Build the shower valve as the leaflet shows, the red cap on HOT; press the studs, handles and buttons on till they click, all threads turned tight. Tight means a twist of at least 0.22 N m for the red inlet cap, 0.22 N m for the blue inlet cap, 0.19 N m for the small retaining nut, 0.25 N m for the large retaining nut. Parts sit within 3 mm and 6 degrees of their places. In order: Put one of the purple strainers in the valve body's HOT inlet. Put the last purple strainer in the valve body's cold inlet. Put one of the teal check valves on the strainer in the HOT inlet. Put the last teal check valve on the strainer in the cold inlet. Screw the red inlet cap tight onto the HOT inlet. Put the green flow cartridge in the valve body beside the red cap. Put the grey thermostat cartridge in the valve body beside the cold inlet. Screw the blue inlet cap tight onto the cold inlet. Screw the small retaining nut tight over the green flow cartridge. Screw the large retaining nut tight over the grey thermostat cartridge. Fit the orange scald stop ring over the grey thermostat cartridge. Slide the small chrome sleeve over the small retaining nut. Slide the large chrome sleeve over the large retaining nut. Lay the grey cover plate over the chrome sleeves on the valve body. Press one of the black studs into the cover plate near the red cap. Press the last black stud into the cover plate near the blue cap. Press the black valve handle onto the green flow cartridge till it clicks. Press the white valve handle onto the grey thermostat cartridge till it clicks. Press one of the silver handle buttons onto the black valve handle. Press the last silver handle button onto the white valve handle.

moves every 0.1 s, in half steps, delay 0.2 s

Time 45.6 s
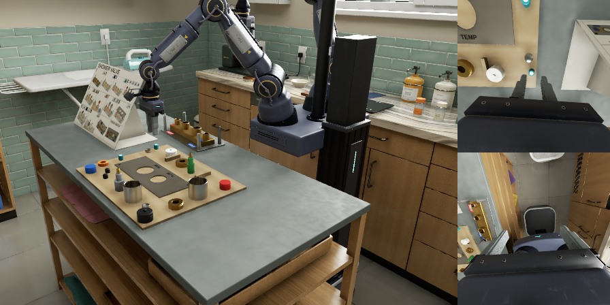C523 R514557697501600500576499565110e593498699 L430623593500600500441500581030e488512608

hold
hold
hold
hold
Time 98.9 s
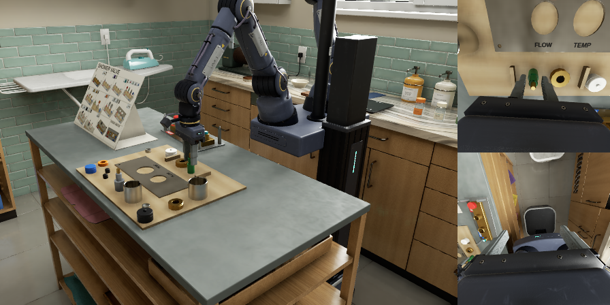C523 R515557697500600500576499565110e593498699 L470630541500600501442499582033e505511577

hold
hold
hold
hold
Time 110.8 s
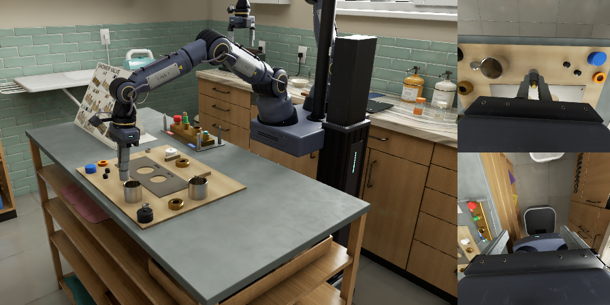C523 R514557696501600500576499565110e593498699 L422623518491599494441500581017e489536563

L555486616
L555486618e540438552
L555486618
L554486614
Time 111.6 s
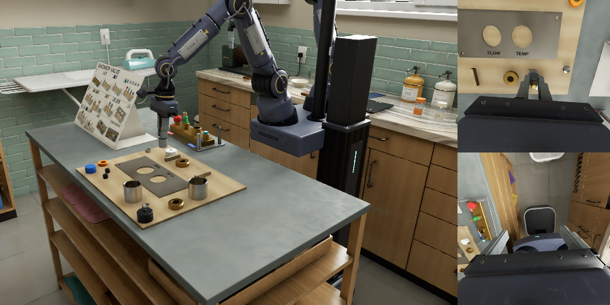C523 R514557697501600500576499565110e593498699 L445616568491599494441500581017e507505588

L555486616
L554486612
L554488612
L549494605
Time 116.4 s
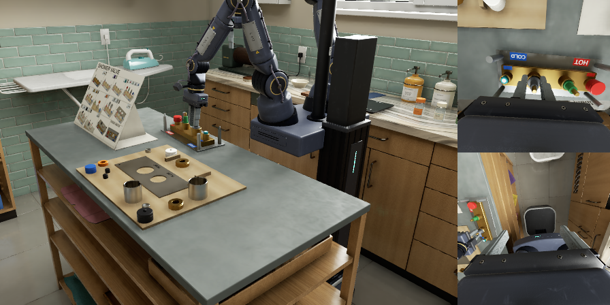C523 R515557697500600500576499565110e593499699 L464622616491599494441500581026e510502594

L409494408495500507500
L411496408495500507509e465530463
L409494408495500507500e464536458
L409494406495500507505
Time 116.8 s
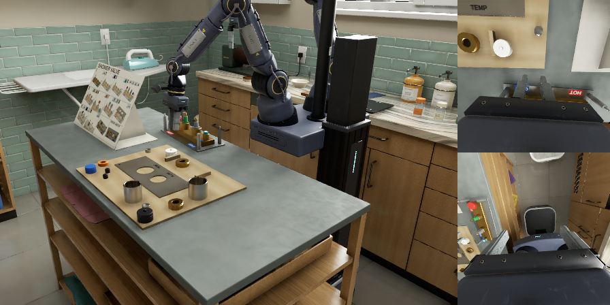C523 R514557697500600500576499565110e593499699 L445621598488599491441500581028e504506589

L411496410495500507500
L409494410495500507505
L407494409495500505500e457560461
L407494409495500505504e455568461
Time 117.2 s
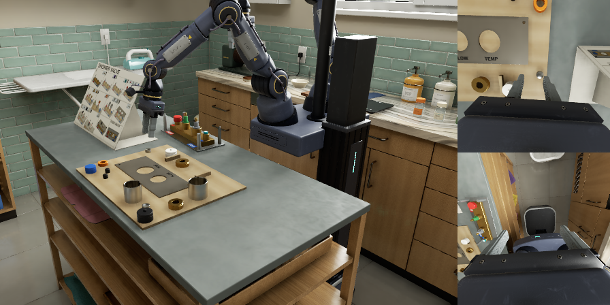C523 R514557697500600500576500565110e593498699 L425621578484598488441500581040e496514581

L407496409495500507500e452572468
L407496411495500507500e449580474
L413502418495500507500e446590481
L420508425495500507500
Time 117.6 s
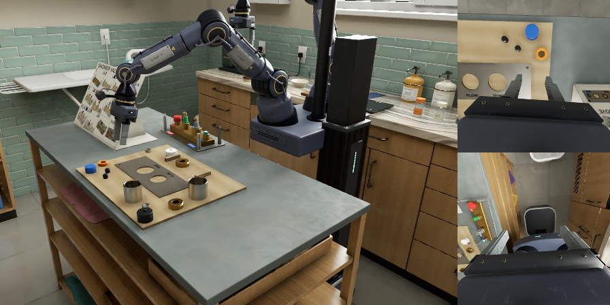C523 R514557697500600500576499565110e593498699 L405620557481597485441501581049e486529573

L447514450495500507500
L474520476
L491514493
L500506498
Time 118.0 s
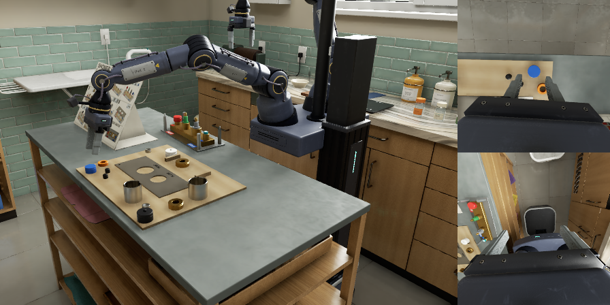C523 R514557697500600500576499565110e593498699 L389622542478596483441501581049e476547570

hold
hold
hold
L502502502
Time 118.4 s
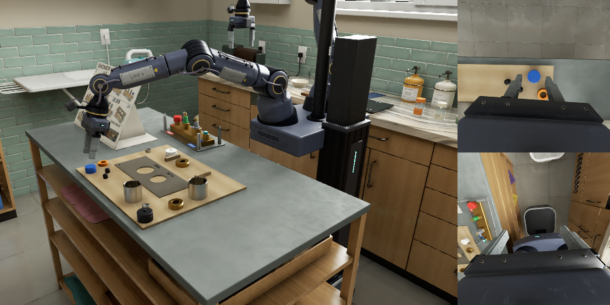C523 R514557697500600500576499565110e593498699 L387625541477596482441501581049e475549570

L502510502
L500526500
L500536500
L502542500
L502538502
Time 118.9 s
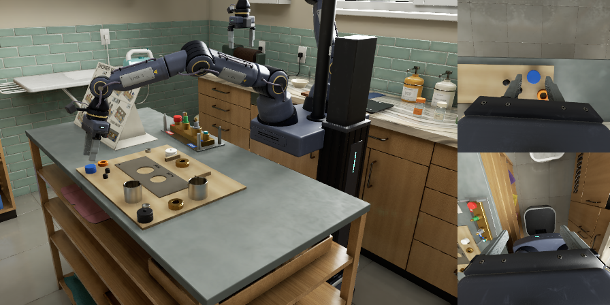C523 R514557697501600500576499565110e593498699 L387626541477596482441501581049e474551570

L502526502
L502516502
L504506499
hold
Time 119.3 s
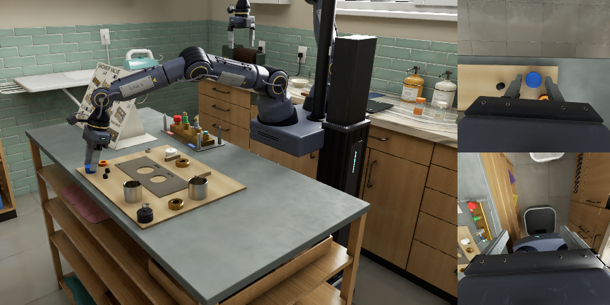C523 R514557697501600500576499565110e593498699 L387636541477596482441501581049e473555570

hold
L502498500500500500475
hold
hold
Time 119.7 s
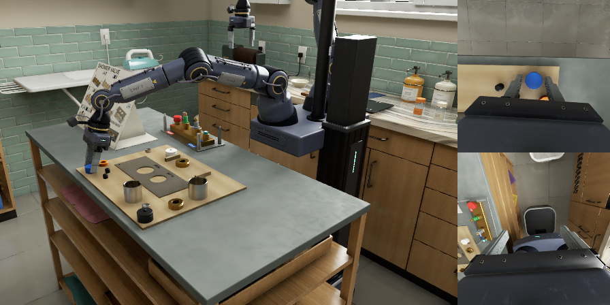C523 R514557697500600500576499565110e593498699 L387637541477596482441501581049e473555570

hold
hold
hold
hold
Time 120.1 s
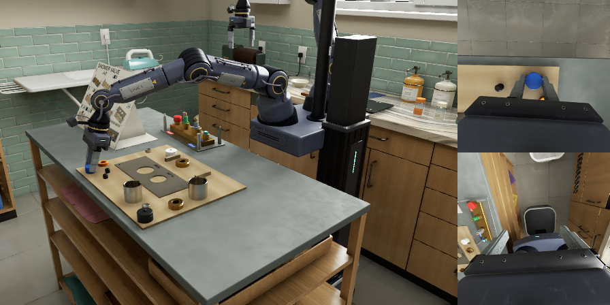C523 R514557697501600500576499565110e593498699 L387637541477596482441501581034e472556570

hold
L504482501
L509468507
L531458529
L556456555e543410501
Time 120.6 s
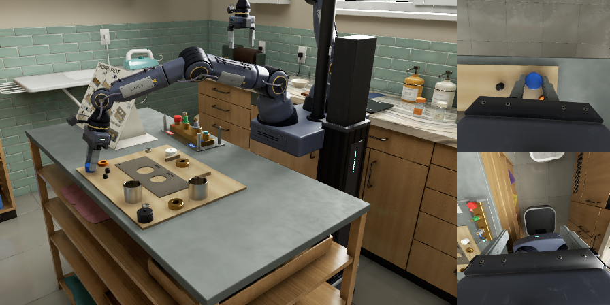C523 R514557697501600500576499565110e593498699 L387635541477596482441501581034e473555570

L576462574
L586472585
L588480586
L591482590
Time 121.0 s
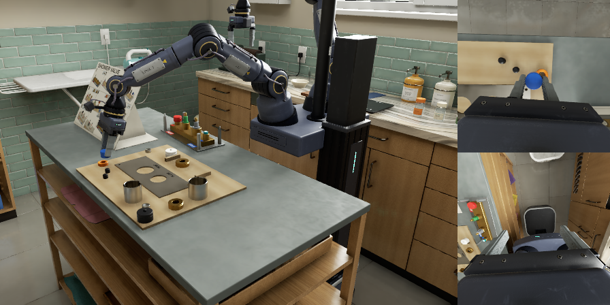C523 R515557697501600500576499565110e593498699 L399627554476595482441501581034e481537571

L591482590e547432536
L591482590
L591482590
L590480588
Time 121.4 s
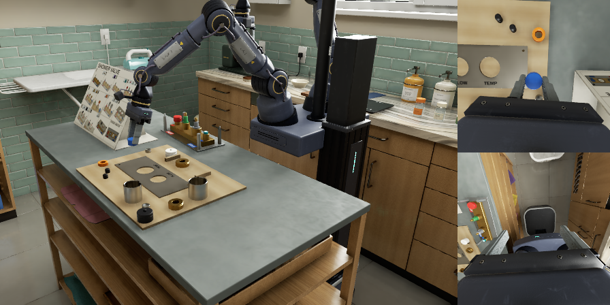C523 R514557697501600500576499565110e593498699 L418623573476595482441501581034e491519580

L596480583502500500500
L600482574
L606482563
L615482555
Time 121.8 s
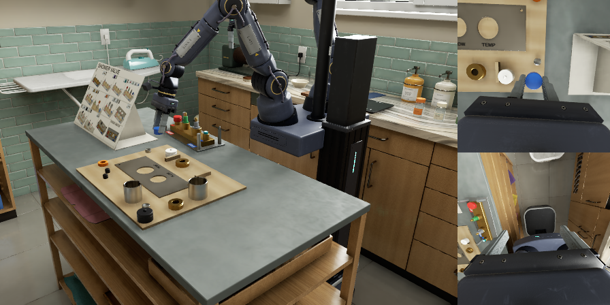C523 R514557697501600500576499565110e593498699 L438620591476595482441500581034e502507590

L617484541
L619488532
L610502527
L591520523e537490524
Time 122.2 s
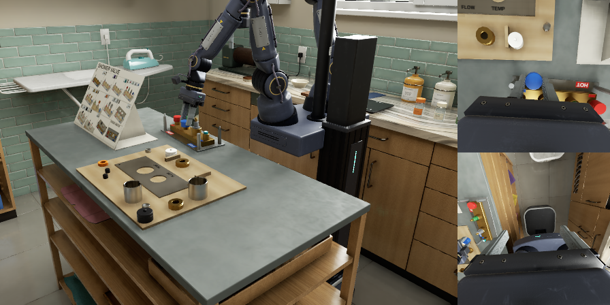C523 R514557697501600500576499565110e593498699 L463616601476595482441500581034e519498598

L553530511
L519532503
L502520502
hold
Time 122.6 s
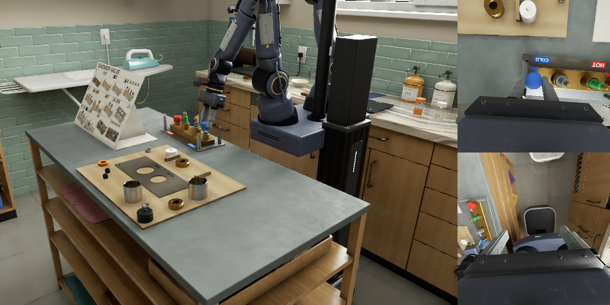C523 R515557697500600500576499565110e593498699 L478621605476595482441500581034e528495603

L502498502
hold
hold
hold
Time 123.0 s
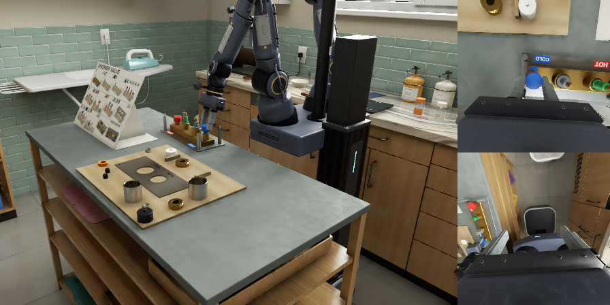C523 R514557697500600500576499565110e593498699 L478622606476596483441500581034e524496601

hold
L502500498
L502504498
L502508498
L502508500
L502508500
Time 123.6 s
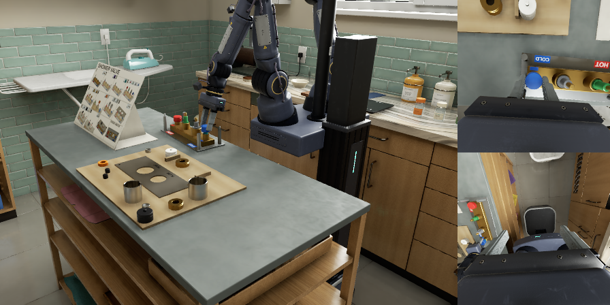C523 R514557697500600500576499565110e593498699 L478623605476596483441500581034e523496600

L504508499
L504508499
L502508500
L502508500
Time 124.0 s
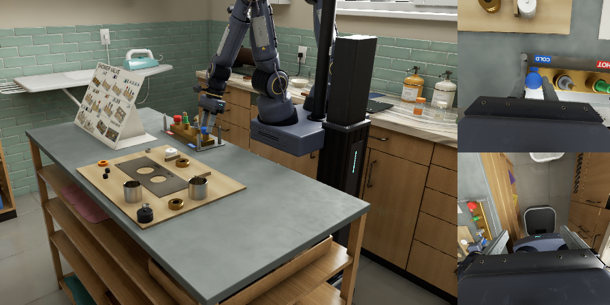C523 R514557697500600500576499565110e593498699 L478625605476596483441500581034e519498598

L502510500
L502498500
L502498498
hold
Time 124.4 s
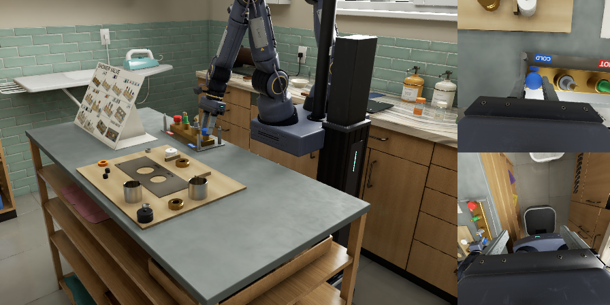C523 R515557697500600500576500565110e593498699 L478627605476595482441500581034e517499597

hold
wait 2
L502498498500500500511
hold
hold
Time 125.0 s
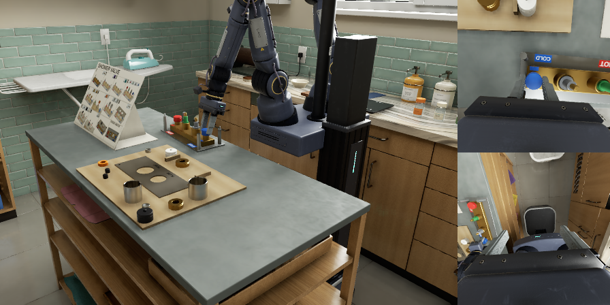C523 R514557697500600500576499565110e593498699 L478627605476596483441500581034e517498597

hold
hold
hold
hold
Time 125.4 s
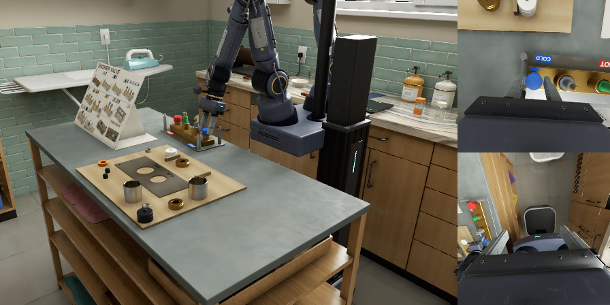C523 R514557697500600500576499565110e593498699 L478626605477596482441500581045e517498597

L504500499505500495500
L504500501512500486500
L502498500515500479500
L502496500517500479500
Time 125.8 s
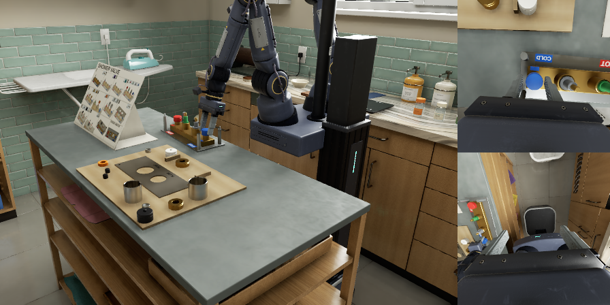C523 R514557697501600500576499565110e593498699 L478627605479597485441500581045e518498597

L502496502517500479500
L505496503515500479500
L505498503512500486500
hold
